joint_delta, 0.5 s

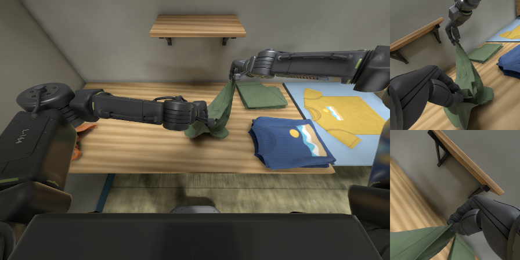R joints 111 42 -124 94 49 -30 70, 665 -170 289, 32 9 -94, 91 25 33, 0, tips 8 35 104, 19 40 105, 4 48 106, -11 38 102, -24 40 92. L joints 84 30 -93 127 34 -73 98, 452 -40 251, 11 -30 -95, -96 20 -18, 0, tips 13 -31 105, 18 -42 105, 2 -42 105, -10 -38 102, -23 -40 91. Torso joints 783. Base. Head 0 55. Camera 127 -1 642, 57 0 -82, 0 -100 0

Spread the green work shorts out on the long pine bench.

R610574515607723432326500t508528486i496484492m500490495r500500500l500500500 L585678572578702573415500t503471486i498518492m502508495r500500500 B500500500
